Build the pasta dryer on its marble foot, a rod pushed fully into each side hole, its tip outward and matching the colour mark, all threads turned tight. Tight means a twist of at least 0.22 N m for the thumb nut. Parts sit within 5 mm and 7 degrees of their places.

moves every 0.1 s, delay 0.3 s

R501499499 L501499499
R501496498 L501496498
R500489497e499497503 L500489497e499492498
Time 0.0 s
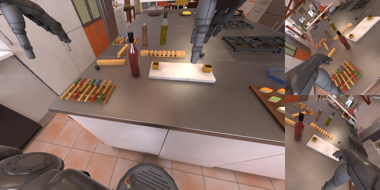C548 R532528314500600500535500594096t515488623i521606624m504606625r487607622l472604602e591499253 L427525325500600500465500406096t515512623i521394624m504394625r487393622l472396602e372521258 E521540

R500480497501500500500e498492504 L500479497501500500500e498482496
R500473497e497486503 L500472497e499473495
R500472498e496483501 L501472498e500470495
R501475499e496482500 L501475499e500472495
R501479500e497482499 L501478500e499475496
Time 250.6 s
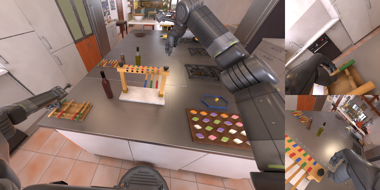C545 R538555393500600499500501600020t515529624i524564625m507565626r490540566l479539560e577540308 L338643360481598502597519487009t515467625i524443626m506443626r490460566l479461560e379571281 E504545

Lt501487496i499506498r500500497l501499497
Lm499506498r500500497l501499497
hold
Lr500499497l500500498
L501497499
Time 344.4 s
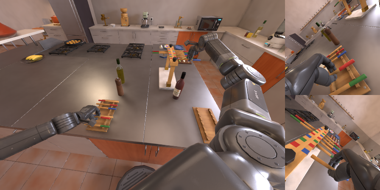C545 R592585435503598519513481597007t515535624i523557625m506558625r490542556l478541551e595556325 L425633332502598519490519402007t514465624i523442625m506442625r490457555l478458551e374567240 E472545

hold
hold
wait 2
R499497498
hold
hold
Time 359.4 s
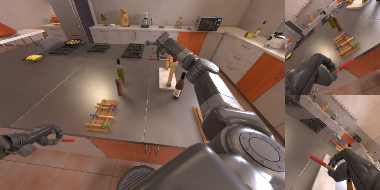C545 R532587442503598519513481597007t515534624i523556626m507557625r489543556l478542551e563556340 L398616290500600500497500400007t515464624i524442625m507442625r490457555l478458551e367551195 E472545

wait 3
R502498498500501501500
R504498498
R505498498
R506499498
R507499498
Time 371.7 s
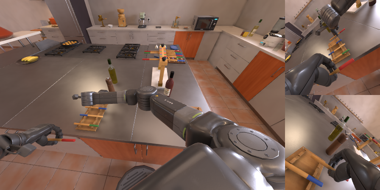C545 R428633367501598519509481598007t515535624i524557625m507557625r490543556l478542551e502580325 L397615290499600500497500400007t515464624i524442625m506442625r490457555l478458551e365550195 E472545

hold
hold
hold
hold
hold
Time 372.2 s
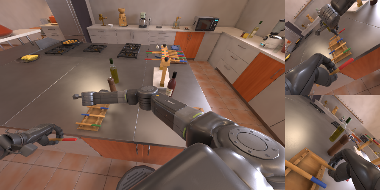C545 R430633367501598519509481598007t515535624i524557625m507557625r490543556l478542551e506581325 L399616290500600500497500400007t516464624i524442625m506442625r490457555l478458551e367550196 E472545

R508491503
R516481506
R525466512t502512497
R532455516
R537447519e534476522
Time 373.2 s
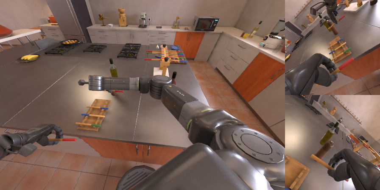C545 R446611375501598519509481598007t515535624i524557625m507557625r490543556l478542551e523571336 L399616290500600500497500400007t516464624i524442625m506442625r490457555l478458551e368550196 E472545

R540444519
R540445520500501500500
R540446520e526472501
R541449520
R546458523
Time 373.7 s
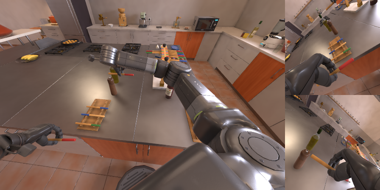C545 R467580387501598519509481598007t515535624i523557625m507557625r490543556l478542551e542555341 L399616290500600500497500400007t516464624i524442625m506442625r490457555l478458551e368550195 E472545

R551472525
R556486528
R560494531e540500494 Lt500488497
R562499532e540500492
R563499532
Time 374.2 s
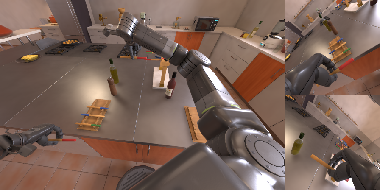C545 R487561397502598519510481598007t515535624i523557625m507557625r490543556l478542551e554548341 L399616290500600500497500400007t516464624i524442625m506442625r490457555l478458551e368550195 E472545

R562500531
R561498531
R561499531
R562499531
R562500531t502512496i500494498m499494498
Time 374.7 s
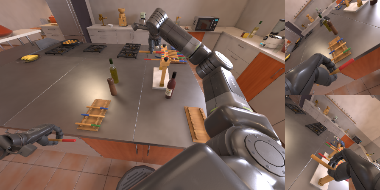C545 R517560414501598519510481598007t515535624i523557625m507557625r490543556l478542551e572549337 L399617290500600500497500400007t515464624i524442625m506442625r490457555l478458551e367551195 E472545

R562499531e508496496
R562499530501501499500e503492498
R561498530
R553501527
R545505524
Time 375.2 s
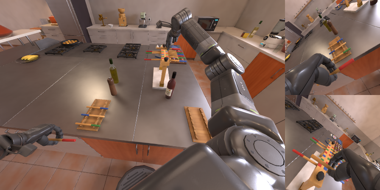C545 R548560430501598518510482598007t516535624i525557625m506557625r490543556l478542551e580549334 L398616290500600500497500400007t515464624i524442625m506442625r490457555l478458551e367550195 E472545

R534518518
R523534511
R512547505
R505549502
R501540499
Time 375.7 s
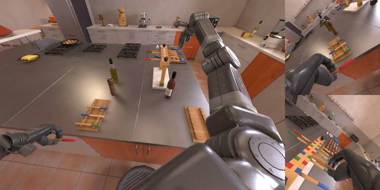C545 R573564444502598519511481598007t516535624i525557625m506557626r490543556l478542551e573544336 L398616290500600500497500400007t515464624i524442625m506442625r490457555l478458551e367550195 E472545

R499527498
R498512498
R498503498
hold
hold
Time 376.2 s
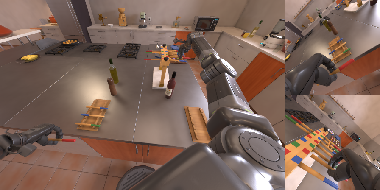C545 R577585445503598519511481598007t516535624i525557625m506557625r490543556l478542551e577555335 L398616290500600500497500400007t515464624i524442625m506442625r490457555l478458551e367550195 E472545

hold
hold
R499498499
R498498498
hold
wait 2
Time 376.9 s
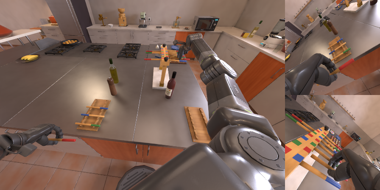C545 R576586445502598519511481598007t516535624i525557625m506557625r490543556l478542551e578556335 L398616290500600500497500400007t515464624i524442625m506442625r490457555l478458551e367550195 E472545

hold
R499497498500500499500
R498496498499501498500
R496496499
R494497499500500499500
R493499499
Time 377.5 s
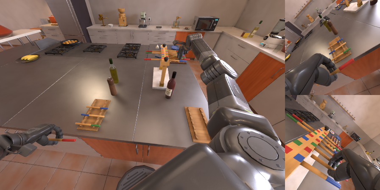C545 R576586445504598519511481598007t516535624i525557625m506557625r490543556l478542551e578556335 L398616290500600500497500400007t515464624i524442625m506442625r490457555l478458551e367550195 E472545

R494499499
R494499499
R494498499
R494498499
R494498499
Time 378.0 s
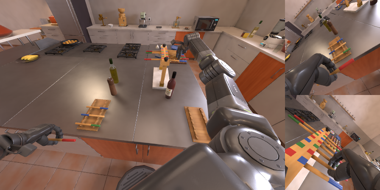C545 R573586445505598518511481598007t516535624i525557625m506557625r490543556l478542551e577556336 L398616290500600500497500400007t515464624i524442625m506442625r490457555l478458551e367550195 E472545

R493498499
R493498499
R493498499
R494498499
R494498500
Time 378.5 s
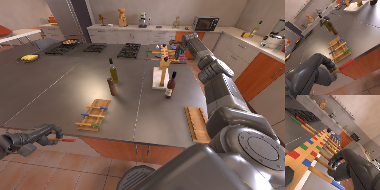C545 R570586446505598518511481598007t516535624i525557625m506557625r490543556l478542551e576556336 L398616290500600500497500400007t515464624i524442625m506442625r490457555l478458551e367550195 E472545

R496498499
hold
R501499498
hold
hold
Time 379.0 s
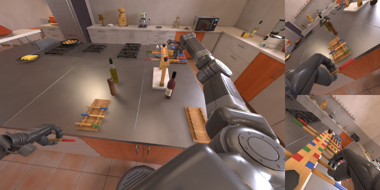C545 R568586446505598519511481598007t516535624i525557625m506557625r490543556l478542551e574556336 L398616290500600500497500400007t515464624i524442625m506442625r490457555l478458551e367550195 E472545

R500498499
hold
hold
Rt501510497i498496499m500496498
Rt500504499i499498499m500498499
Rt500499500i501500500m500501500
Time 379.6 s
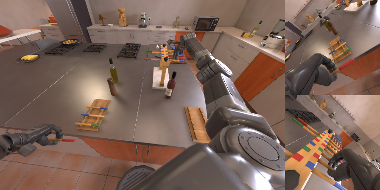C545 R568586446504598518511481598007t516535624i525557625m506557625r490543556l478542551e574556336 L398616290500600500497500400007t515464624i524442625m506442625r490457555l478458551e367550195 E472545

Rt500499500i501501500m500501500
Rt500498500i500502500m500502500
Rt500498500i500503500m500502500
Rt500495500i500506500m500506500r500499501l500500501
Rt500497500i499505500m500505500r500498504l500499504
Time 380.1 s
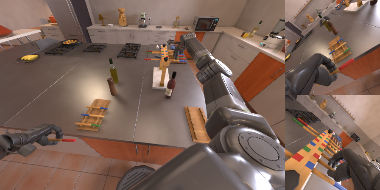C545 R568586446504598519511481598010t515533625i525559626m506559626r490543556l478542551e574556336 L398616290500600500497500400007t515464624i524442625m506442625r490457555l478458551e367550195 E472545

Ri499503500l500499503
Rr500499506l501498505
Rr500499505l500500503
Rr500500504l500500503
Rl500500502
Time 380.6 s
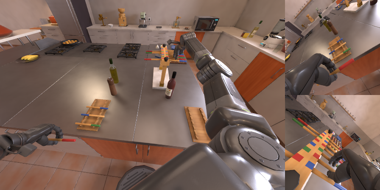C545 R568586446505598519511481598020t515530625i524564626m506565626r490541560l478540555e574556336 L398616290500600500497500400007t515464624i524442625m506442625r490457555l478458551e367550195 E472545

Rr500500502l501499502
R500497498l501499502
R500493498
R500487498
R500475499
R499464498e493478502
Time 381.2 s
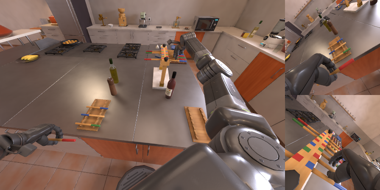C545 R568585446505598518511481598020t515529625i524564626m506565626r490541566l479539559e574556336 L398616290500600500497500400007t515464624i524442625m506442625r490457555l478458551e367550195 E472545

R493459491 Lt501487495
R486462481
R478475470
R472486461
R466495453
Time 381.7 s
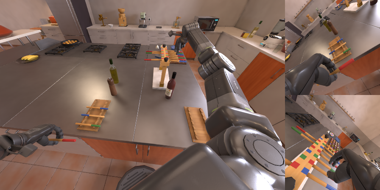C545 R567572444504598519511481598020t515529625i524564626m506565626r490541566l479539560e574550337 L399617290500600500497500400007t515464624i524442625m506442625r490457555l478458551e367551195 E472545

R462498449
R459499446
R457499445e514501492
R459502447e510500494
R461507450e504501497
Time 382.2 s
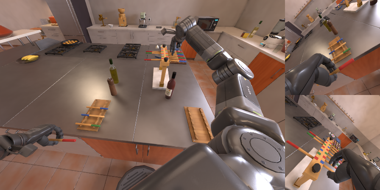C545 R549567421505598519511480597020t515529625i524564626m506565626r490541566l479539560e589554329 L398617290500600500497500400007t515464624i524442625m506442625r490457555l478458551e367551196 E472545

R465520455
R470534461
R475547467
R477554470
R478555471
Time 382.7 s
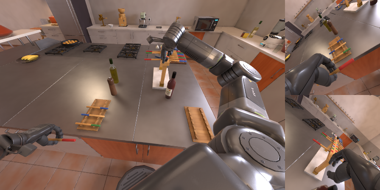C545 R532572399505598520511480597020t515529625i524564626m506565626r490541566l479539560e592554328 L398616291500600500497500400007t515464624i524442625m506442625r490457555l478458551e367550196 E472545

R478555471e494516502
R478554472e493516503
R479552473
R483543477
R488530484
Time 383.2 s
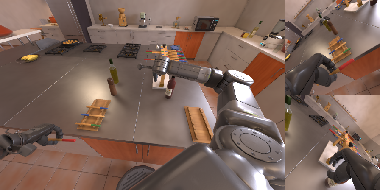C545 R520599384505598519511481598020t515529625i524564626m506565626r490541566l479539560e592562327 L398616290500600500497500400007t515464624i524442625m506442625r490457555l478458551e367550195 E472545

R494516491
R498506496
hold
hold
hold
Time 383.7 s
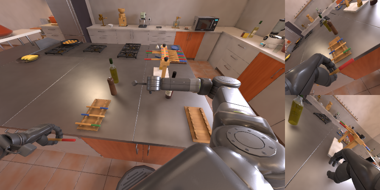C545 R514615375505598519511481598020t515529625i524564626m506565626r490541566l479539560e588570329 L399616290500600500497500400007t515464624i524442625m506442625r490457555l478458551e367550195 E472545

hold
R501499500
R501500501
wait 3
B500500502
B503504512
B508511529
B513517546
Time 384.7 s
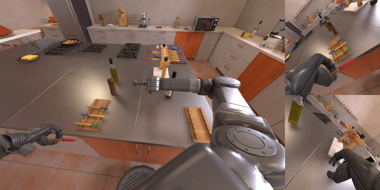C545 R514616376505598519511481598020t515529625i524564626m506565626r490541566l479539560e587570329 L398616290500600500497500400007t515464624i524442625m506442625r490457555l478458551e367550195 E472545

B516521557
B517523561
R499499500 B515522556
B512517544
B507510528
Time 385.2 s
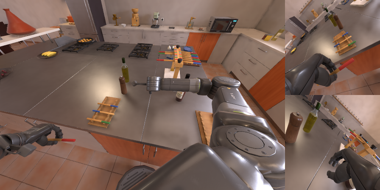C545 R513616376504598519511481598020t515529625i524564626m506565626r490541566l479539560e586570329 L398616290500600500497500400007t515464624i524442625m506442625r490457555l478458551e366550195 E472545

hold
hold
hold
hold
hold
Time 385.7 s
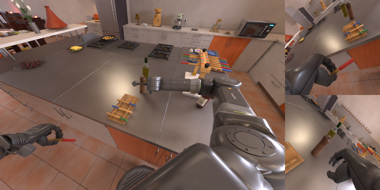C545 R515615375505598519511481598020t515529625i524564626m506565626r490541566l479539560e590570328 L399616290500600500497500400007t515464624i524442625m506442625r490457555l478458551e369550195 E472545

hold
hold
hold
hold
R493502496500501500500
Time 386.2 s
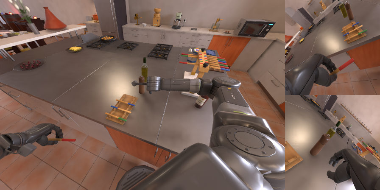C545 R514616376505598518511481598020t515529625i524564626m506565626r490541566l479539560e588570329 L399616290500600500497500400007t515464624i524442625m506442625r490457555l478458551e367550195 E472545

R481505493500502500500
R464510487500504501500
R452514483500506501500
R443517480500508500500e437522516
R441518479501508500500e431521511
